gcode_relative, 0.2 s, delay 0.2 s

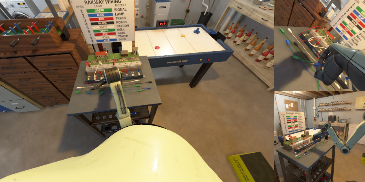R 529 287 87, 9 0 -100, 80 59 7, 0, tips 23 41 129, 25 67 131, 8 54 76, -13 51 67. Base. Camera 101 15 668, 57 12 -81, 20 -98 0

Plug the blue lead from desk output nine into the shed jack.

G91 G1 X39.8 Y-17.1 Z15.9 A-5.1 B-4.6 C0.3 S0.0
